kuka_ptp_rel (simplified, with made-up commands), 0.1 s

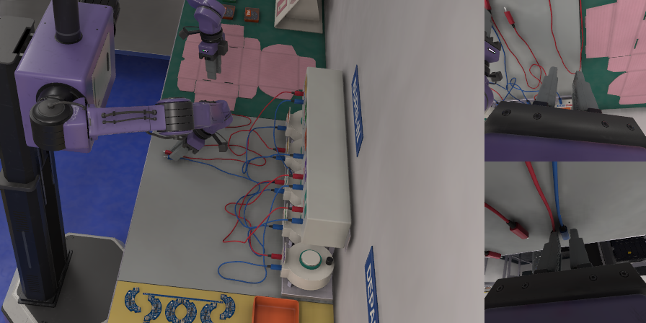R joints 90 -16 48 66 -11 -81 -102, 318 106 826, -57 -2 -82, 4 -100 0, 18. L joints 167 56 1 131 89 61 -173, 407 311 999, 13 -4 -99, 31 95 0, 27. Torso joints 799. Base. Camera 500 -1442 2329, 1 72 -70, 99 7 9

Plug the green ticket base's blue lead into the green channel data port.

R: PTP_REL {A1 -0.09, A2 -0.15, A3 -0.10, A4 -0.24, A5 0.05, A6 -0.09, A7 0.08}
L: PTP_REL {A1 -0.05, A2 0.01, A3 0.01, A4 -0.05, A5 0.01, A6 0.00, A7 -0.04}
